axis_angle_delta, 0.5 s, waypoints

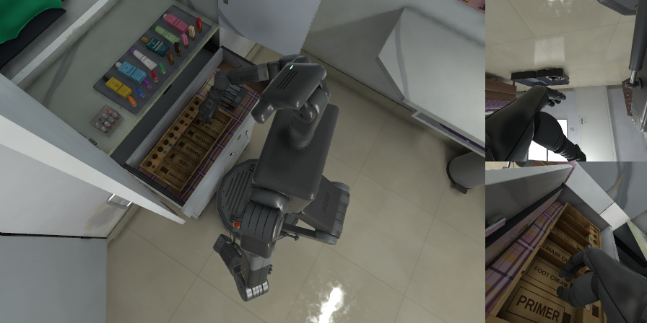R 386 -216 615, 1 2 -100, 27 96 2, 15, tips 15 32 125, 24 61 126, 6 62 125, -10 40 66, -22 39 60. L -105 310 546, -92 -21 34, 40 -46 80, 96, tips 15 12 123, 21 -106 124, 4 -106 125, -13 -107 122, -28 -104 102. Base. Camera 117 309 1815, 4 -30 -95, -94 -34 7

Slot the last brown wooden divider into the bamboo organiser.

right position: -1.0 -13.3 -0.4; rotation: 0.95 0.25 0.18 2.3; thumb: 0.0 0.0 0.0; index: 0.0 -0.1 0.0; middle: 0.0 0.0 0.0; ring: 0.0 0.0 0.0; little: 0.0 0.0 0.0
left position: 0.0 0.0 0.0
base: 0.0 0.0 0.0
